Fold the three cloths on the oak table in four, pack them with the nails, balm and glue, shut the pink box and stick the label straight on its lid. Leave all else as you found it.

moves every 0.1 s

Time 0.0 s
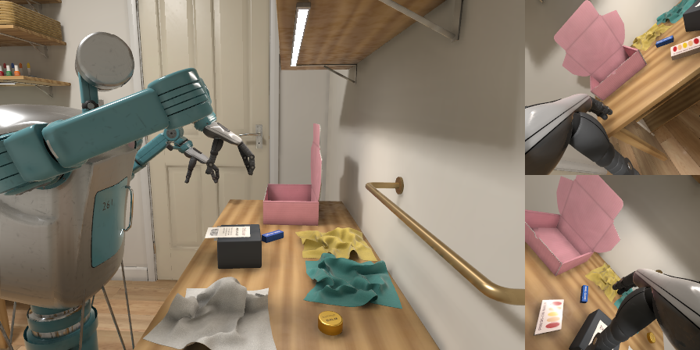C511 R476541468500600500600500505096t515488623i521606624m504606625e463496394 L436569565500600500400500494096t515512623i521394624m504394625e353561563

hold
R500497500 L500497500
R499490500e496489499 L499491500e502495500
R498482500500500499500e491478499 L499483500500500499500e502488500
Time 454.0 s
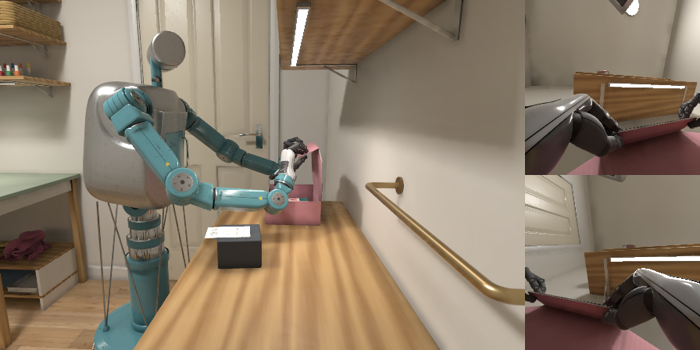C511 R534536518569486571478402501002t513537624i522552626m503556626e442554470 L538536571556486419522598498002t514463624i522448626m504445625e457546634

Rt500498500i500502500m500502500 Lt500502500i500499500m500498500
Rt500498500i500502500m500503500 Lt500503500i500498500m500498500
Rt500497500i500503500m500503500 Lt500503500i500498500m500497500
Rt501492500i500511499m500508499 Lt501508500i500487499m500492500
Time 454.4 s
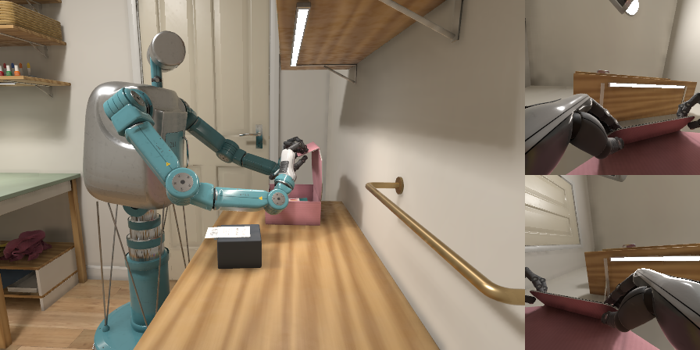C511 R534536518569486571478402501007t513535625i522555626m503559626e442554470 L538536570556486419522598498007t514466624i522445626m504442626e457546634

Rt501488500i500518498m501514499 Lt501513500i500480498m500486499
Rt502484500i500524497m501516499 Lt501517500i500475496m500480498
Rt501485500i499524497m501518499 Lt501515500i498476496m500479498
Ri499518498 Lt500509500i497483496m500483498
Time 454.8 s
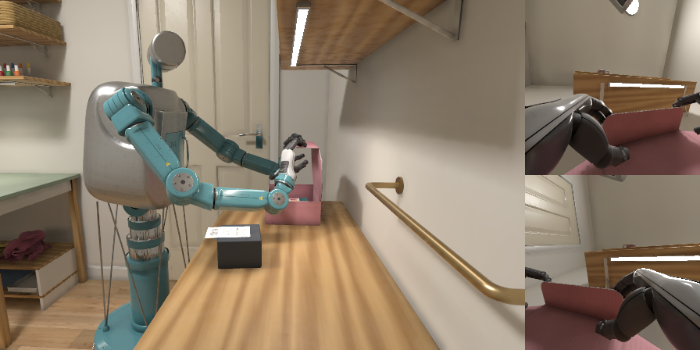C511 R534536518569486571478402501051t515517625i521585623m504581625e442554470 L538537570556486419521598498054t515484624i521414622m504417624e457546634

Ri499504501m500507500 Lt500503500i498491498m500497501
Ri500493502 Li499498500m500505501
Ri501490503m500499501 Li500504503m500507502
R500501500i501490502m500496501 Li501510504m500506501
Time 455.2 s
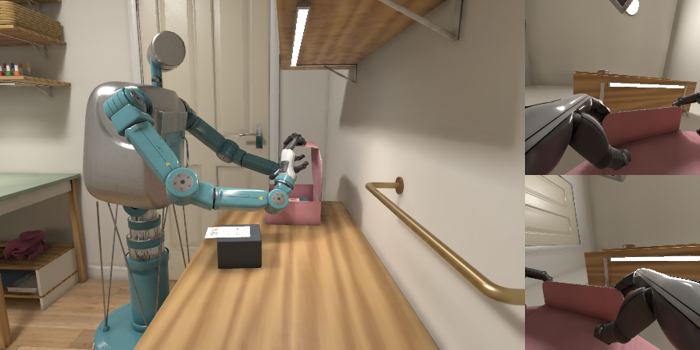C511 R534536518568486571478402501055t515514625i521583625m504584625e442554470 L538536570556486419522598498056t515486624i520411623m504418625e457546634

Ri500492501m500495500 Li501510503
Ri500493500m500496500 Lm500503500
Li501503500m500501500
hold
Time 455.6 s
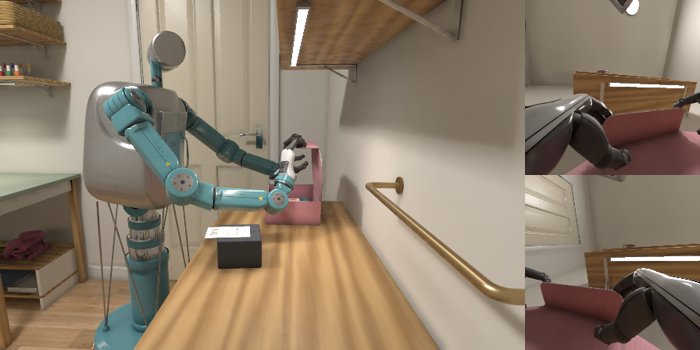C511 R534536518568486571478402501050t515514625i521579626m504580625e442554470 L538536570556486419522598498050t515486624i521420625m504422625e457546634

Li500501500m500499500
hold
Ri500497499 Li500501501
hold
Li500501500
hold
R499503500500500501500 L499502500500500501500
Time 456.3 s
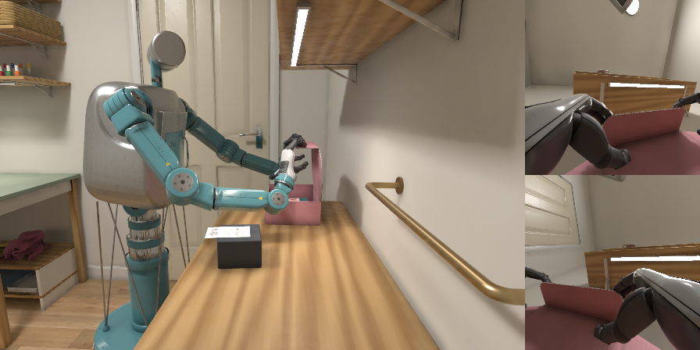C511 R534536518569486571478402501050t515514625i521578625m504579625e442554470 L538536570556486419522598498050t515486624i521421625m504421625e457546634

R499505500500500502500i500498500 L499505500500500502500
R498508500500500504500 L499508501501500504500
R498510500500500505500 L499510500501500505500
R498511500500500506500i499498500 L499511500501500505500
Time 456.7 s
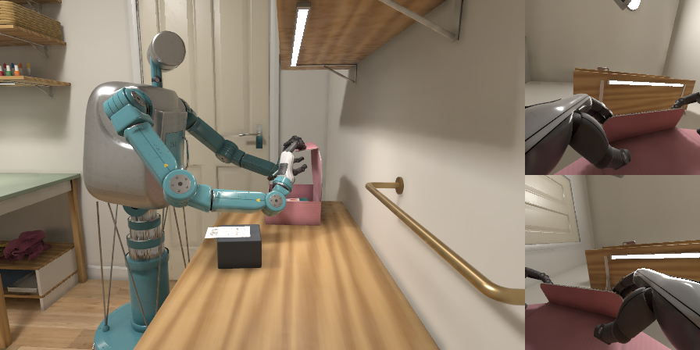C511 R533539518569489571483401501050t515514625i521579625m504580625e439555469 L537539570557489418517599499050t515486624i521420625m504420625e455547635

R500511500501500506500 L500512500500500506500
R501512500501500506500 L501512500500500507500
R502512500501500507500i500499500 L502512500501500507500m500503499
R503510500500500507500i501501500m500497499 L503510500501500506500
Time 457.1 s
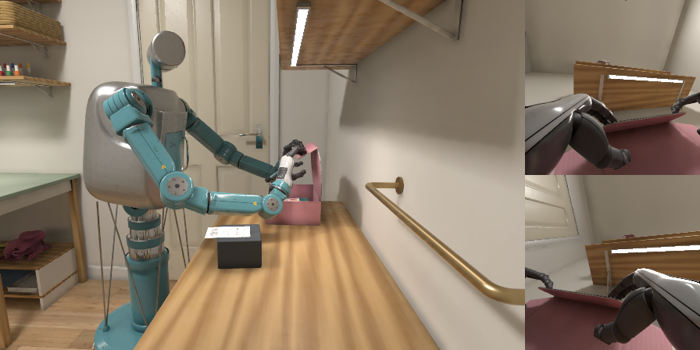C511 R533543518570494571491400500051t515514625i520577625m504582626e437557469 L537543571557494418509600499051t515486624i521421625m504417626e453549636

R504509500500500506500i501502500m500495499 L504509500500500506500m500506499
R504507500500500504500 L504507500500500505500
R503505499500500503500i500501500m500494499 L503505500501500504500m500507499
hold
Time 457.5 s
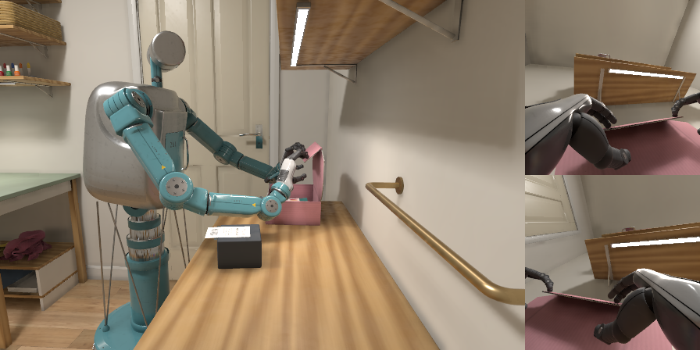C511 R535547518570499571499400500051t515514625i521579625m504581625e437557468 L539547570558499418501600500051t515486624i521421625m504419625e453549636

Rm500495499 Lm499506499
L501501500
hold
Rm499497500
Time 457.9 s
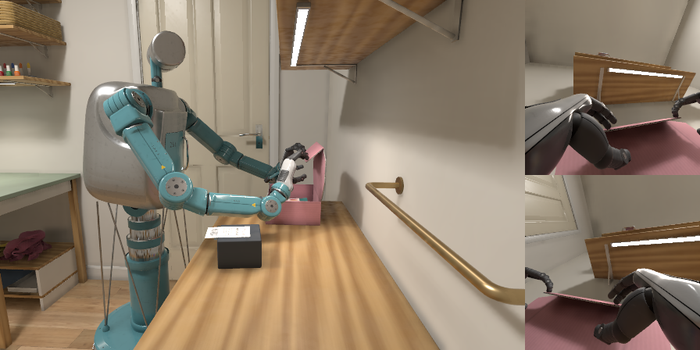C511 R535547518570499571499400500050t515514625i521579625m504578625e437557468 L539547570557500418501600500050t515486624i521421625m504421625e453549636

Rm499498500
R499499500 L499499500
R496496501500500501500 L496497500500500501500m501504500
R493491501501500503500m500499500 L493492501500500503500
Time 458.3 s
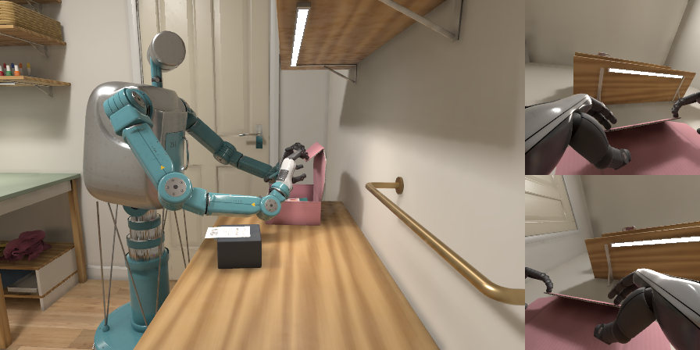C511 R534546518570500571500400500049t515514625i521579625m503578625e436557467 L538546570558500418500600500049t515486624i521421625m504422625e452549638

R491486501501500505500 L491486501500500505500
R492482500501500506500m501500500 L492482500500500506500m500502499
R494480500501500507500m501501500 L495480500500500507500
R497479499501500509500 L498479501501500509500
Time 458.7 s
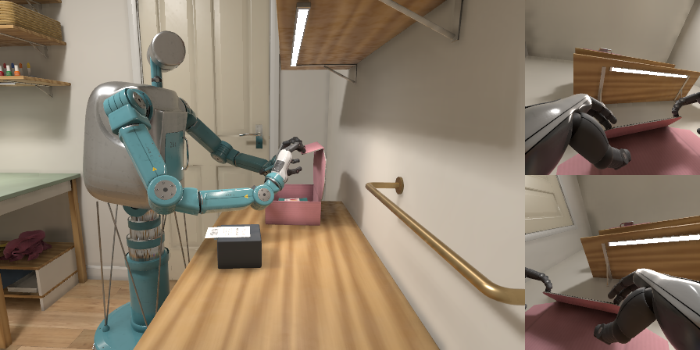C511 R531540518570505571508400499049t515514625i521579625m504578625e431558462 L535540571558505418492600500048t515486624i521421625m504423625e448549645

R499479497501500511500m500502500 L499479503501500511500m499500500
R500480494501500512500 L500481507501500512500m500499500
R500483491501500513500 L501484510501500513500
R499487487501500512500 L501487513501500512500
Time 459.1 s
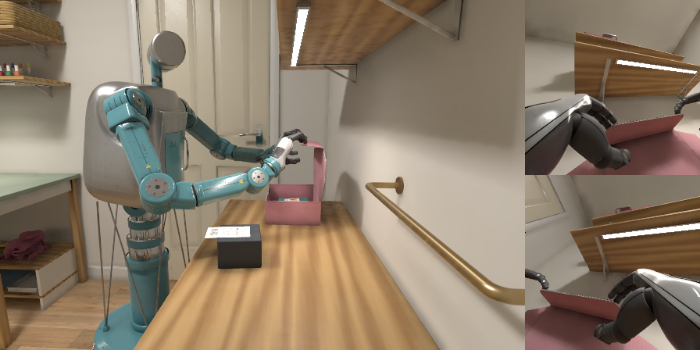C511 R531532516568516571526403497050t515514625i521579625m504579625e428555454 L535532573555517418474597502049t515486624i521421625m504422625e445545653

R498490484501500511500 L501489516500500511500m500499501
R498493482501500510500 L501492518500500510500
R498495483501500508500 L501495517501500508500
R498498486501500506500 L501497514501500506500
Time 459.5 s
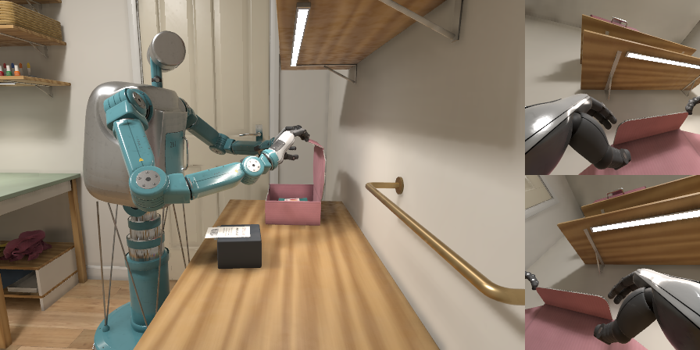C511 R530529509565525572540408496050t515514625i521579625m504579625e426549445 L535529580552525419460592503050t515486624i521421625m504421626e443539661

R499499490500500504500 L501498511500500504500
R500499493 L501499507
R500499497 L500500503
hold
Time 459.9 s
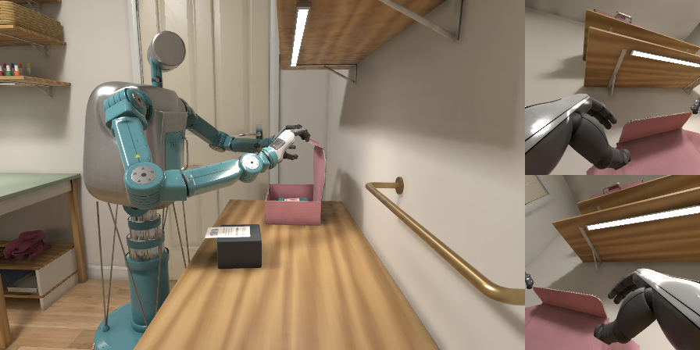C511 R529529506564528572543410496050t515514625i521579625m504579625e425546442 L535529583551527419457590503050t515486624i521421625m504421626e443537663

hold
hold
R500499498500500503500t500505500i500495500m500495500 L501499502501499503500t500495500i500505500m500505499
R500498495500500506500 L501498504502499506500t501491499i500506499m500504499
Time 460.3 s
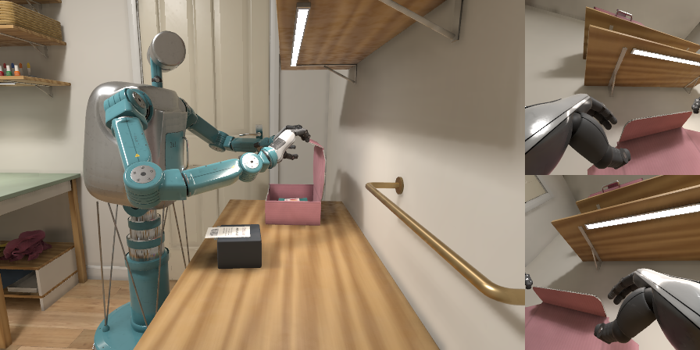C511 R529529506564528572544410496048t515515625i521578625m504578625e425546441 L536529584551528419456590503047t515485624i521422625m504422625e442537663

R500496492500501510500t500501500i500499500m499500500 L501496507502499510500t500498500i500501500m500502500
R501496491499501513500t501509499i500495500m500498500 L502496509503499512500t500495500i500504500m500502500
R502494490499501514500t500501500i500499500m500499500 L502494509503499513500t501484497i500511498m500506499
R503495489499501514500t501506499i500495500m500497500 L503495509503499514500t500498500i500502500m500501500
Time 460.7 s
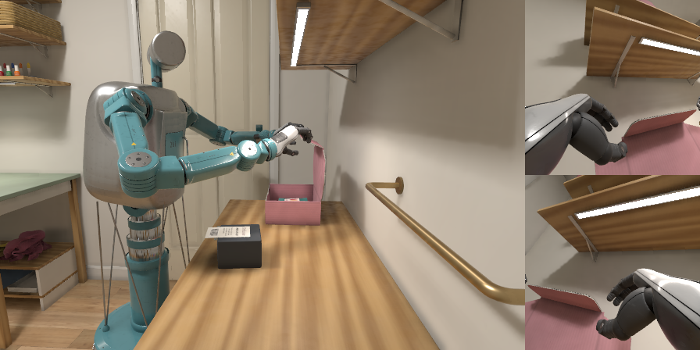C511 R530527501558541571561421496038t515521624i521573625m504575625e426537434 L536527587546541421440580506026t516471623i521432624m504428625e442530668

R503496490499501514500t500498500i500501500m500499500 L503496509503499514500t500506501i500496501
R504497490499501514500i500502500 L504496509503499514500
R504497490499501514500 L504497508503499514500
R504497490499501514500t500498500 L504497508504499514500
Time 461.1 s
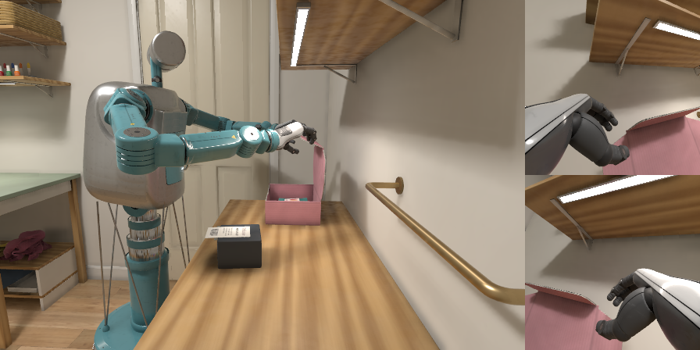C511 R531526497549553569576435496039t515520624i521574625m504574625e428522428 L537526591537553424425565508039t515480624i521426626m504426625e444517672

R505498490499501514500 L504498508504499513500
R505499491499501514500 L504498509503499513500
R505499491499501513500 L505499508503499513500
R505499492499501512500 L506499508503499512500
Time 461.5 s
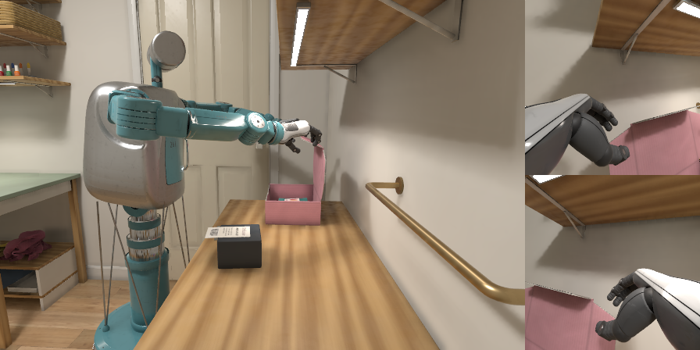C511 R533526494539562568587450495040t515519624i521574625m504574625e431504425 L539526594528562427414550510040t515481624i521426626m504426625e447498673

R505500493499501512500 L506500507503499512500
R506501494498500511500 L507501508503499511500
R506500491498501510500 L507500509503499510500
R507499488498502510500e513447522 L507500508503499510500e508467481
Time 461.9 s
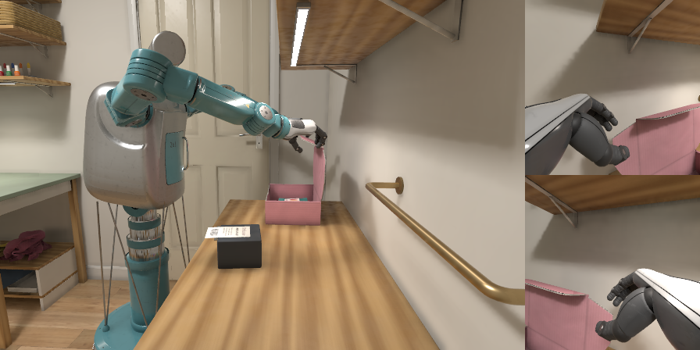C511 R535526491530568567593464495040t515519624i521574625m504574625e437482430 L542526598518568429407536510040t515481624i521426626m504426625e451478667

R507500489499502511500e512463521 L508500507503499510500e507478484
R508501492499501511500e510478517 L509501505503499510500e507488488
R509501495499501510500e510489512 L510501504503499510500e508494488
R509501496499501510500e510495511 L510502504503499510500e510496488
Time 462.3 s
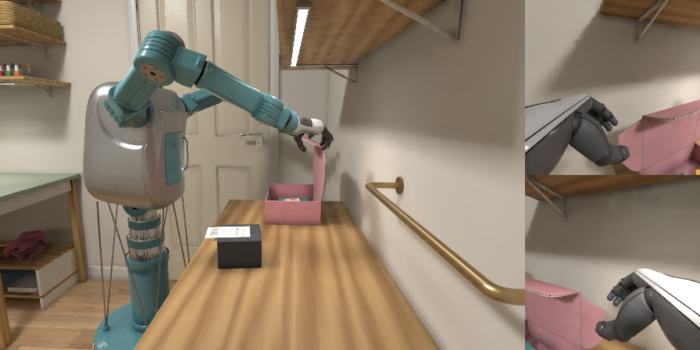C511 R538526487520572566597478494040t515519624i521574625m504574625e441471437 L545526600509573432403522510040t515481624i521426626m504426625e455472661

R510502496499501511500e512496512 L511502503503499510500e511497486
R514502496499502513500e516496517 L516502502503498512500e515497480
R519504497499502513500e522499522 L522503500503498513500e521500472
R524507497499502512500 L529506498502498511500
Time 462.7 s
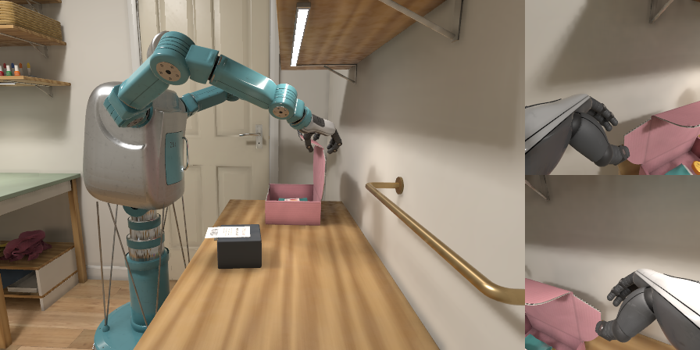C511 R544528486508576565600495493040t515519624i521574625m504574625e448470444 L552527601498576435400504509040t515481624i521426626m504426625e461471653

R523509500500501509500 L529509495502499509500
R515513506500501506500 L519514491502499506500
R507515510500500503500 L508515489501499503500
R502513510 L500512490
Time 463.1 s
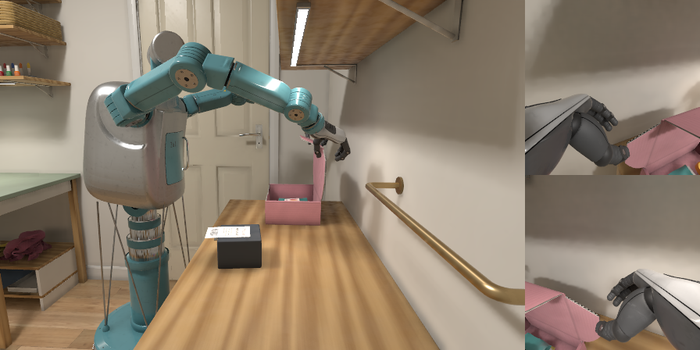C511 R550533488502576565600504492040t515519624i521574625m504574625e456474452 L559533597492577436400496508040t515481624i521426626m504426625e470477641

R501509508 L499509493
R500505504
L500502498
hold
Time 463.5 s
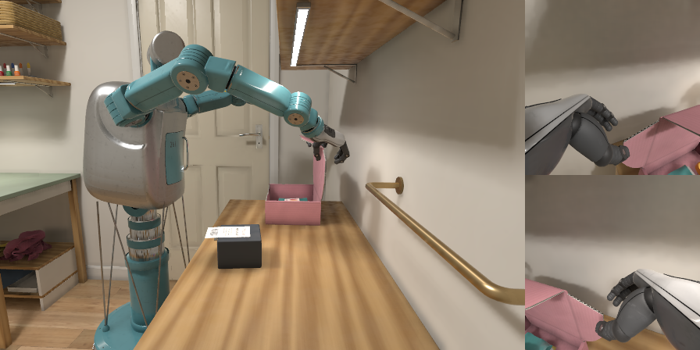C511 R550535490502576565600503492040t515519624i521574625m504574625e457475453 L558535595492577436400497508040t515481624i521426626m504426625e470478641

hold
R500495496 L500496504
R500491492500500499500 L501491508500500499500
R499485488499500497500 L501485512500500496500
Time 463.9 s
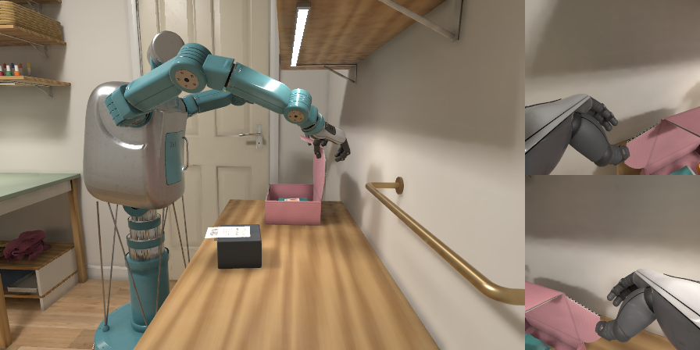C511 R550533488503576565600503492040t515519624i521574625m504574625e456475452 L559533597493577436400497508040t515481624i521426626m504426625e470477641

R496483487499500495500 L498482514500500494500
R489485491500500492500 L489485512499500493500
R482490495500500491500 L480489508499500492500
R478492498499500491500 L474492505499501491500
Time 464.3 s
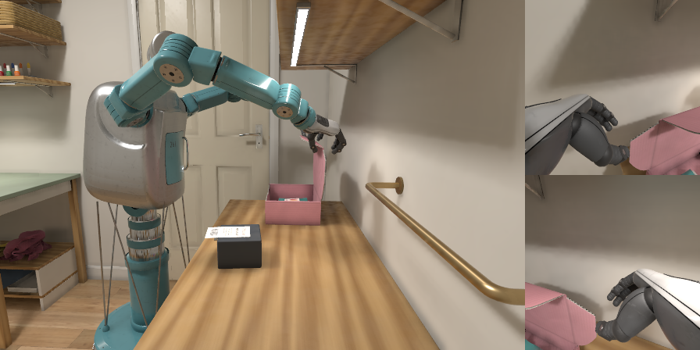C511 R546527484511576564599493492040t515519624i521574625m504574625e449471445 L555527602501577436401507507040t515481624i521426626m504426625e463473650

R477493500499500492500 L472493504499501492500
R475495501500500492500 L472494504499500492500
R474495500500500491500 L472495503500500491500
R473494500499500490500 L471495503500500490500
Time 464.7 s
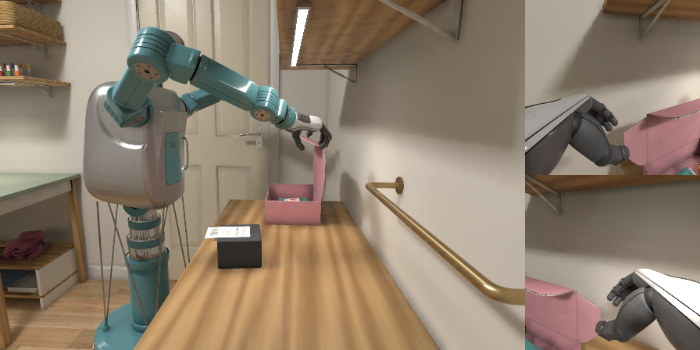C511 R535524484523574563597478492040t515519624i521574625m504574625e438470435 L542524603512575435403522508040t515481624i521426626m504426625e452471663

R473493501499499490500 L472494503499501490500
R475494502500499491500 L475495502499501491500
R478496501500500492500 L479496501499500492500
R483498500500500494500 L484497501499500494500
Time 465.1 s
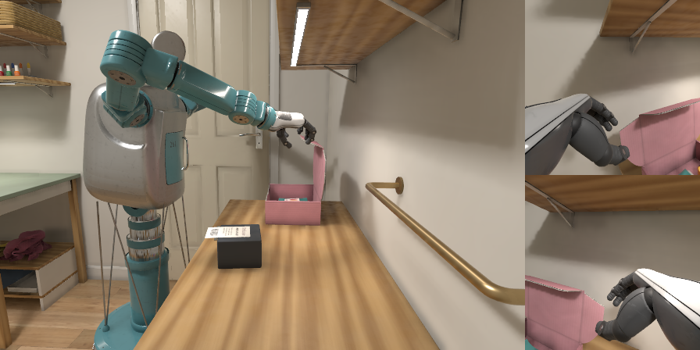C511 R526522485531572562594466492040t515519624i521574625m504574625e427474427 L533522604521573435406534507040t515481624i521426626m504426625e442474673

R488498501500500496500 L489498501500501496500
R494499501500499498500 L495499500500501498500
L498500500
hold
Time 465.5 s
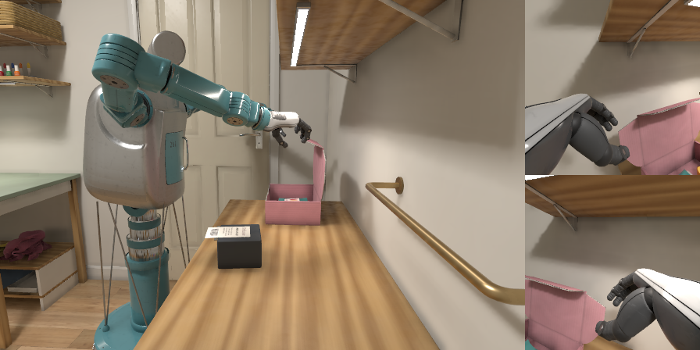C511 R523521485534570563592462492040t515519624i521574625m504574625e423476425 L530521604524572434408538508040t515481624i521426626m504426625e439476675

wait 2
R501500500
R503498501500501499500
R507495501500502498500
R511492502499502496500e504505500
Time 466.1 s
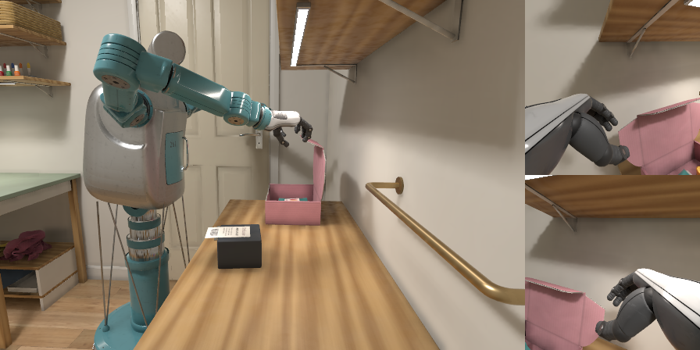C511 R524520485535570562592461491040t515519624i521574625m504574625e424476425 L530521604523572434408537508040t515481624i521426626m504426625e439476675

R515489502499503495500e506508500
R518488500499505494500e510509502
R521487500499506494500e512509503
R522487500499507495500e513512503
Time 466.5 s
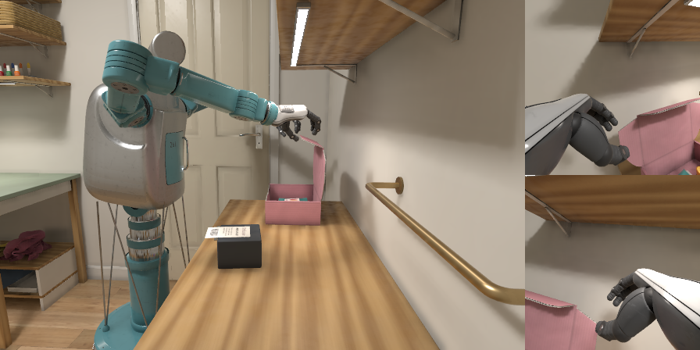C511 R532515485545568558588454486040t515519624i521574625m504574625e428479426 L530521604523572434408537508040t515481624i521426626m504426625e439476675

R523489499499508497500e513513503
R522492497498509499500e514516503
R519496496498508501500e513519503 Le500500500
R516501494499507504500e513521504
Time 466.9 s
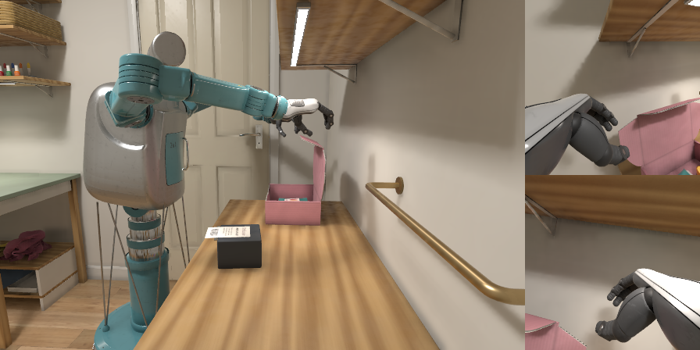C511 R541512484552568551585452477040t515519624i521574625m504574625e434485427 L530522604523572434408537508040t515481624i521426626m504426625e439476675

R512505494500506507500e510521503
R507510496500504510500e509523503
R503513498500500512500e509523504
R499514499501497512500e506523503
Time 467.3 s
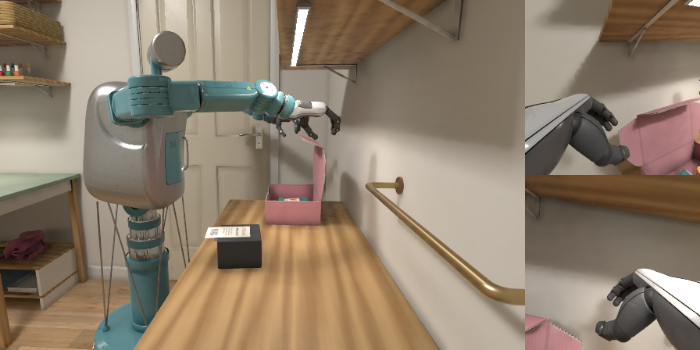C511 R544515482547574548588462472040t515519624i521574625m504574625e438494429 L530521604523572434408537508040t515481624i521426626m504426625e439476675

R495514501503495512500e505522503
R492513503504493511500e504521503
R490511503504492510500e501519502
R488509503504491508500e500517502
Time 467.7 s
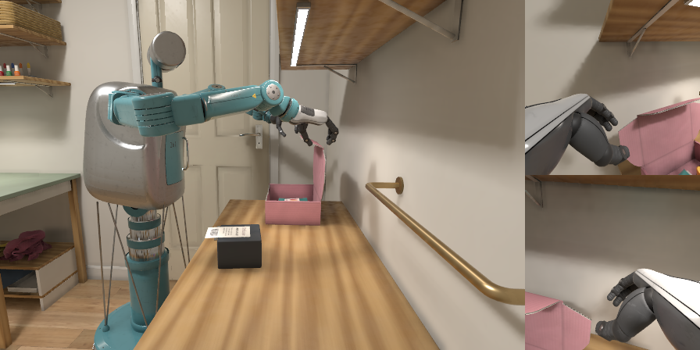C511 R541522483527579556596481480040t515519624i521574625m504574625e440503430 L530521604523572434408537508040t515481624i521426626m504426625e439476675

R489507503504491506500e499515501
R491504502504492504500e499512501
R493503502504494503500e499510501
R495501501503496502500e499506501
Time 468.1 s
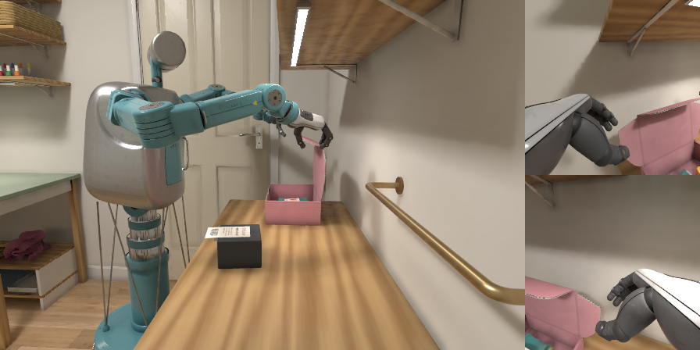C511 R536524484515576563599489490040t515519624i521574625m504574625e439509430 L530521604523572434408537508040t515481624i521426626m504426625e439476675

L500500500
R499500500
hold
hold
hold
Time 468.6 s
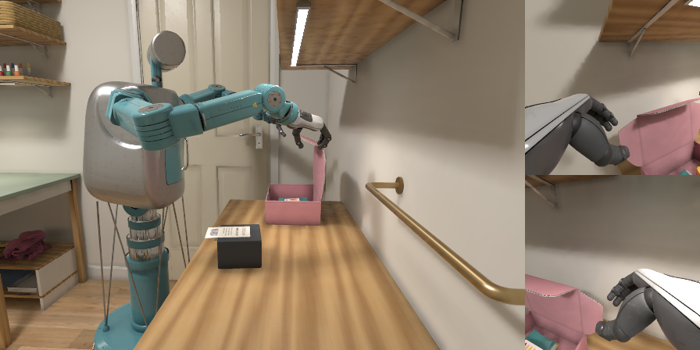C511 R535524485513576564599490492040t515519624i521574625m504574625e439509431 L530521604523572434408537508040t515481624i521426626m504426625e439476675

L501499500500499499500
L505496499500499498500
L509492497499498496500
L514489496499497495500
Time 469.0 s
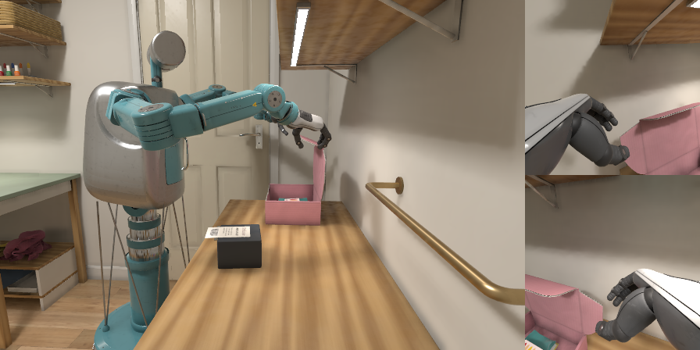C511 R535524485513576564599490492040t515519624i521574625m504574625e439509431 L533519603528570434409541506040t515481624i521426626m504426625e439477675

L518486497500495494500
L522484497500494493500e509508497
L524483498500492492500e511513497
L525486500500491494500e513516496
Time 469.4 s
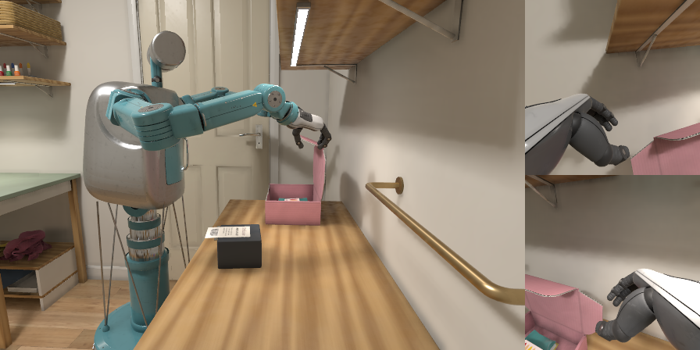C511 R535524485513576564599490492040t515519624i521574625m504574625e439509431 L543512603541567438413550497040t515481624i521426626m504426625e444479673

L525487502501490496500e512515496
Re500501500 L523493504501490499500e513517495
L521497505501490502500e512518494
L517503506502492506500e511520495
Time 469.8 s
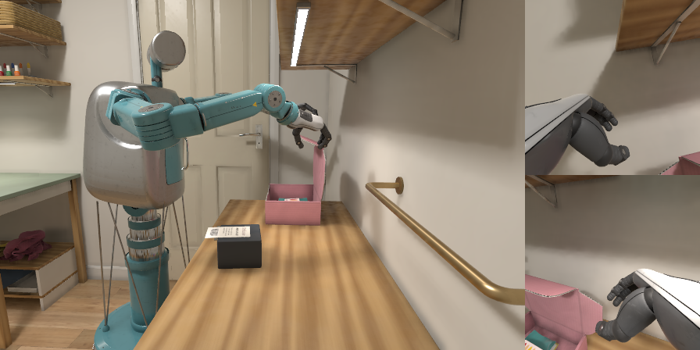C511 R535524485513576564599490492040t515519624i521574625m504574625e439509431 L553510604548568445414549486040t515481624i521426626m504426625e449486671

L511510506502494509500e512522494
L506515504502497512500e508524496
L501516502501500513500e508523495
L495517500500504514500e505522496
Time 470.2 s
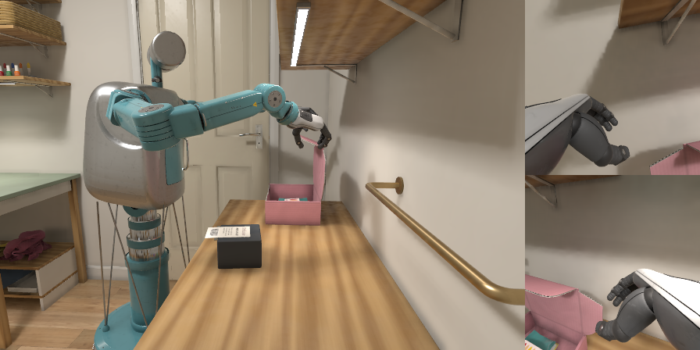C511 R535524485513576564599490492040t515519624i521574625m504574625e439509431 L554517606537577448407533484040t515481624i521426626m504426625e453495669

L491517498499507513500e503522497
L488515497498509512500e502520497
L486512496497511511500e500519498
L486509496496511509500e500516498
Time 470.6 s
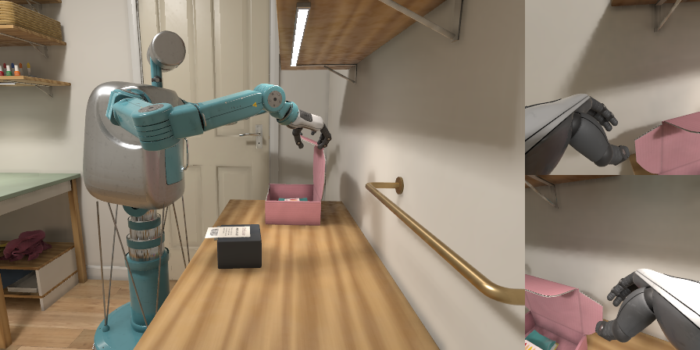C511 R535524485513576564599490492040t515519624i521574625m504574625e439509431 L548523604515579441401516497040t515481624i521426626m504426625e454504667

L487506496496510506500e499514499
L489503498496509504500e499511499
L491502498496507503500e499509499
L495501499498504502500
